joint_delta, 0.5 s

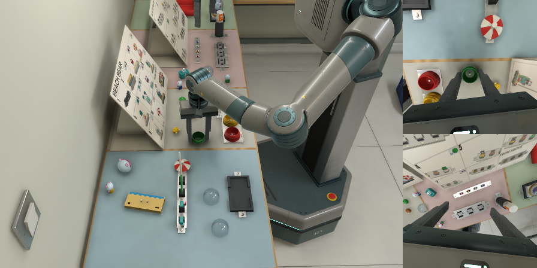R joints 89 90 -98 138 -97 84 -83, 352 -439 186, 0 1 -100, -75 -66 -1, 128. L joints 64 25 -84 96 66 -87 -32, 579 86 24, 0 0 -100, 98 -21 0, 53. Torso joints 774. Base. Camera 928 1011 1061, -25 -65 -72, -93 36 1

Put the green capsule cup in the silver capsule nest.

L519504507520518482512495
